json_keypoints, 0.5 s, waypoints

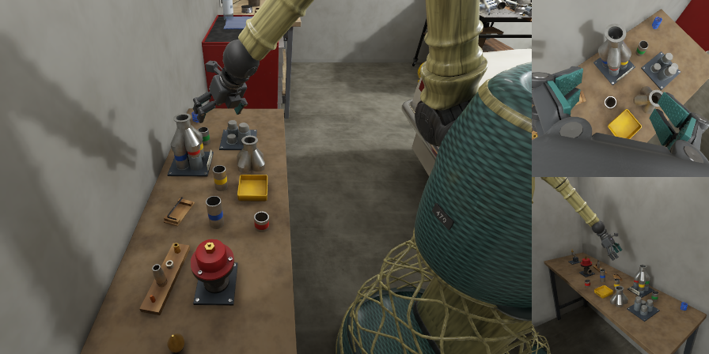R 650 -473 290, 28 -50 -82, -92 -38 -9, 112. Camera 688 374 735, -17 -75 -64, -98 22 0
{"arm": {"points": [615.4, -413.4, 388.5, 710.4, -448.3, 296.3, 588.7, -497.9, 284.1]}}

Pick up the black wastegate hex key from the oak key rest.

{"arm": {"points": [634.0, -359.8, 398.3, 724.4, -405.2, 306.0, 597.3, -438.2, 292.1]}}
